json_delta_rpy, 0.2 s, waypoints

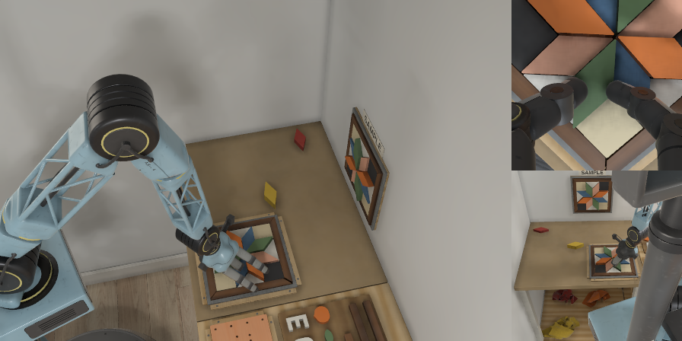R 549 -78 53, 30 15 -94, 43 -90 0, 17, tips 0 -21 176, 30 110 167, 0 19 178, -30 110 168. Base. Camera 255 -829 1376, 31 58 -76, 86 -51 -4

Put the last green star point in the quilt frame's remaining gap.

{"arm": {"position": {"x": 0.2, "y": 0.0, "z": -0.2}, "grip": 0.19, "thumb": {"thumb_x": 0.0, "thumb_y": -9.0, "thumb_z": 0.0}, "index": {"index_x": 0.0, "index_y": 10.0, "index_z": -7.0}, "middle": {"middle_x": 0.0, "middle_y": 8.0, "middle_z": 0.0}, "ring": {"ring_x": 0.0, "ring_y": 10.0, "ring_z": -7.0}}}
